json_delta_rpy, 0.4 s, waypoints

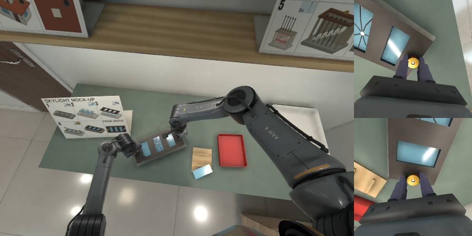R 467 -130 80, 0 0 -100, 93 37 -1, 35. L 463 142 80, 0 0 -100, -35 94 0, 27. Base. Camera 215 -21 978, 37 -14 -92, -36 -93 0

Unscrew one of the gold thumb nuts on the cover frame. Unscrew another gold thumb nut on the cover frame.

{"right": {"position": {"x": -0.1, "y": 1.8, "z": -0.7}, "rotation": {"roll": 0.1, "pitch": 0.0, "yaw": 0.3}, "grip": 0.42}, "left": {"position": {"x": -0.2, "y": 0.9, "z": -0.5}, "grip": 0.42}, "base": {"forward": 0.2, "left": -0.6, "turn_left": 0.0}}
